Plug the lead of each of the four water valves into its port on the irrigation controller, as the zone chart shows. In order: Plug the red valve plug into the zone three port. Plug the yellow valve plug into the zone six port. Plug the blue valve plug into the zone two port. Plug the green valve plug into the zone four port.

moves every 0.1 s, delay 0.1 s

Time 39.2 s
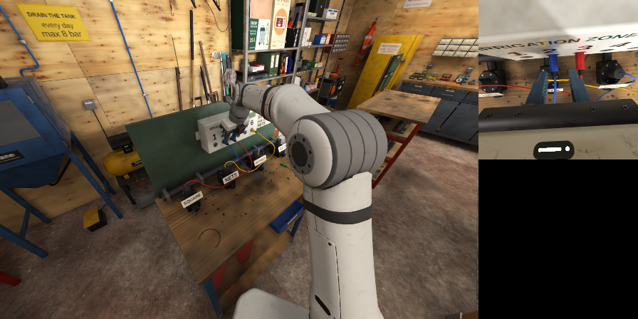C538 R493591402473591532577500564032e534531295 E518538

R555500486
R555505489500499500500
R554510492500498500500
R553516499
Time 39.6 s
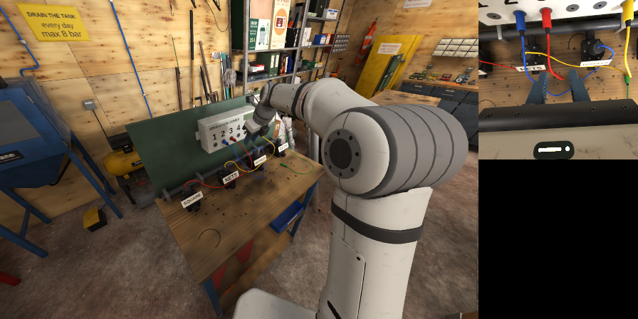C538 R515591396473591532576500565032e542526286 E518538

R550522506499498500500
R545528514499498500500
R540533520500498500500
R535535525501498500500
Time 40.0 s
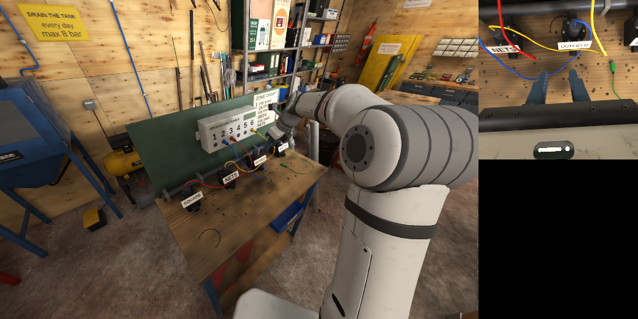C538 R536599398472591531574501567032e549528289 E518538

R531537528501498500500
R530538529500498499500
R529538529500498500500
R529537528501498500500
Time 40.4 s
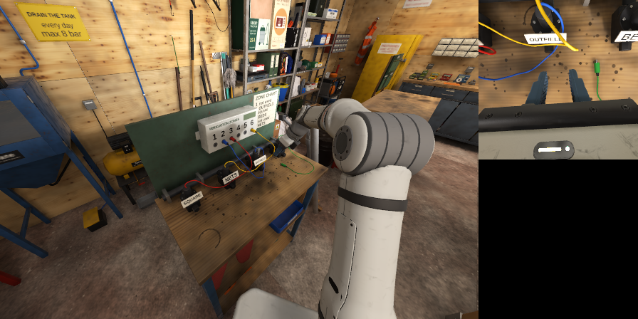C538 R550615409471591530572500569032e555536303 E518538

R529536528
R526532525
R522528522500499500500
R518522517
